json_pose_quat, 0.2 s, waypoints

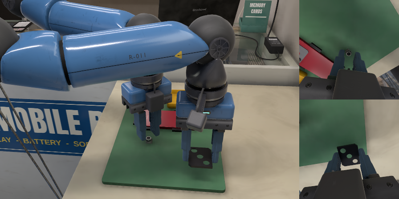R 526 -177 62, 0 0 -100, 97 -24 0, 44. L 439 -63 41, 1 0 -100, -94 -35 -1, 23. Base. Camera 383 -601 438, 10 86 -50, 99 -12 -2
{"right": {"position": [0.526, -0.177, 0.062], "rotation": [0.000, 0.787, 0.617, 0.002], "gripper": 0.044}, "left": {"position": [0.439, -0.063, 0.041], "rotation": [0.004, -0.821, 0.571, -0.001], "gripper": 0.023}, "base": [0.000, 0.000, 0.000]}

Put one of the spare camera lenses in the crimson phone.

{"right": {"position": [0.526, -0.177, 0.063], "rotation": [-0.001, 0.791, 0.612, 0.001], "gripper": 0.033}, "left": {"position": [0.439, -0.062, 0.032], "rotation": [0.000, -0.821, 0.570, -0.001]}}
